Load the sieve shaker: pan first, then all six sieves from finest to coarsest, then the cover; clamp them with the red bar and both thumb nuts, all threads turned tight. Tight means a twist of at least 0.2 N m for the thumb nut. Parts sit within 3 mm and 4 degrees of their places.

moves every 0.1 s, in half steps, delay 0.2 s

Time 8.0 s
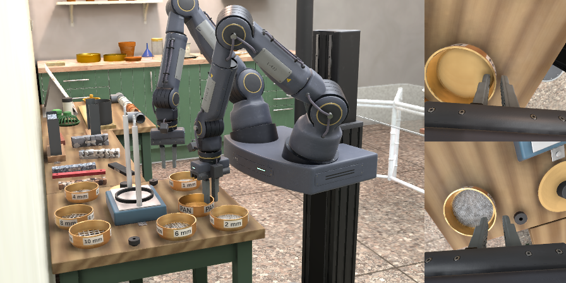C515 R461629662500600500400500494024e476499690 L496642615500600500583500556010e515512586

hold
hold
L500482500
L499462501
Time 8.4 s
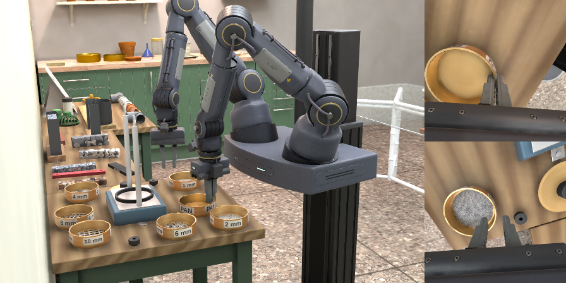C515 R461629662500600500400500494024e476499690 L496642614500600500583500556003e515512586

L489440500
L477426500
L448430502
L424444504
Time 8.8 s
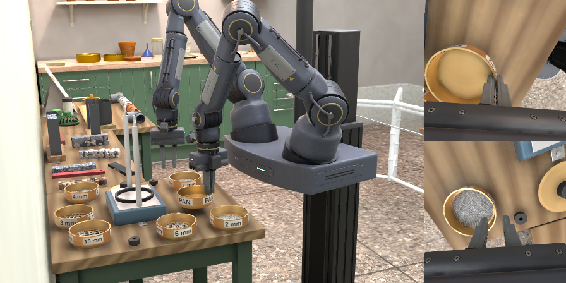C515 R461629662500600500400500494024e476499690 L495633615500600500583500556003e519509583

L408464509
L405478512
L401490513
L405498512
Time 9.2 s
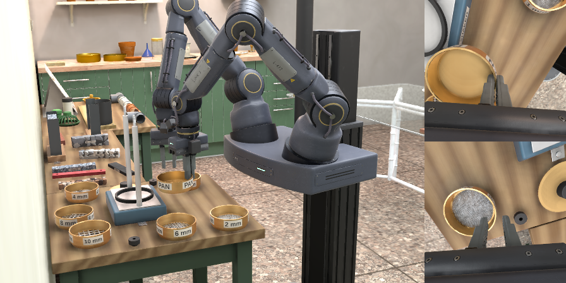C515 R461629662500600500400500494024e476499690 L478623616501600500583499556003e521509578

L408500509
L419500506
L441498498
L463496495
